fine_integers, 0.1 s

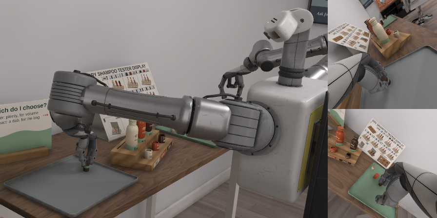R 446 -502 1051, 0 0 -100, 100 1 0, 37, tips 14 24 134, 26 77 136, 7 78 136, -11 44 71. L 672 114 880, 0 0 -100, -20 98 0, 12, tips 16 -38 134, 26 -66 135, 7 -64 135, -11 -43 67. Base. Camera -295 1131 1497, 52 -80 -28, -82 -56 7
44619,-50219,105139,22085,22298,14,3704,1425,2429,13415,2587,7746,13590,685,7762,13567,-1079,4350,7096,67214,11450,88020,3186,-31227,4,1154,1644,-3764,13395,2595,-6642,13549,660,-6435,13507,-1056,-4324,6725,0,0,0

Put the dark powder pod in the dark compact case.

44618,-50217,105144,22090,22302,16,3728,1410,2442,13415,2584,7822,13588,770,7800,13558,-1083,4355,7069,66771,11132,89508,3161,-31235,7,0,1746,-4919,13086,2469,-5878,13349,649,-5867,13307,-1057,-4323,6503,0,-5,-4
